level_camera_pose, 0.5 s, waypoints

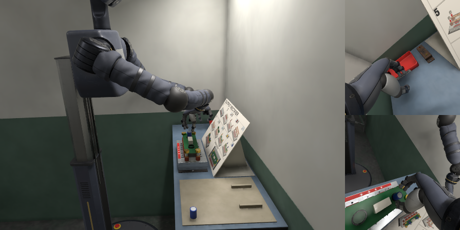R 73 472 1160, -2 100 1, -62 -2 78, 37, tips 14 21 124, 24 73 125, 6 73 125, -10 41 61, -22 40 55. L 200 547 1484, 0 100 0, -100 0 -1, 32, tips 15 -23 124, 24 -70 125, 6 -70 125, -10 -41 66, -21 -39 59. Base. Camera 1475, -1 32 95, 100 4 0
R518618540498600501438498578037t500500500i500500500m500500500r500500500l500500500 L550637621500600500400500499032t500500500i500500500m500500500r500500500l500500500 B500500500

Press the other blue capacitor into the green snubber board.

R517617514499600501472498596037r500499505l500499504 L550636621500600501400500499032i500499500l501500500
